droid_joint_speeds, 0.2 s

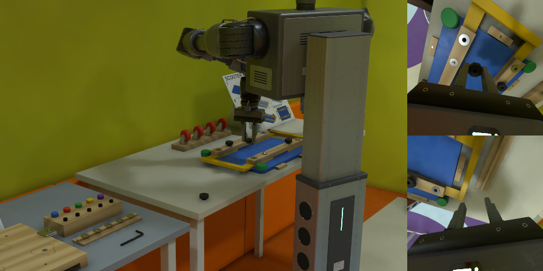R joints 94 51 -117 112 -67 -6 94, 452 -360 142, 0 0 -100, 82 -57 0, 43. L joints 84 -4 -116 118 -70 -16 157, 317 25 100, 0 1 -100, 81 59 0, 29. Torso joints 852. Base. Camera -1431 1272 727, 83 -49 -28, -51 -86 0

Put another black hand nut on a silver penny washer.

[0.00, 0.00, 0.00, 0.00, 0.00, 0.00, 0.00, 0.61, -0.14, -0.44, 0.00, -0.40, -0.02, 0.03, 0.11, 0.79, -0.002, 0.000, 0.000, 0.00]
